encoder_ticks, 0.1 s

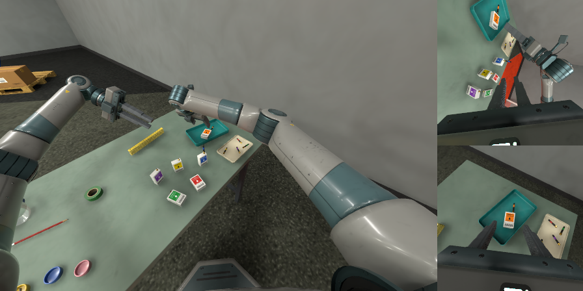R joints 78 -1 -78 70 -138 98 88, 775 43 136, 49 -22 -84, -40 -92 0, 75. L joints 70 45 -53 68 -51 97 -152, 652 251 244, -23 -84 -49, 13 -53 84, 22. Torso joints 735. Camera 138 -3 612, 70 -5 -71, -7 -100 0
2940,2040,1165,2847,473,3159,3047,75,2840,2557,1446,2817,1462,3151,314,22,735

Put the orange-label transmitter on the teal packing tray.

done
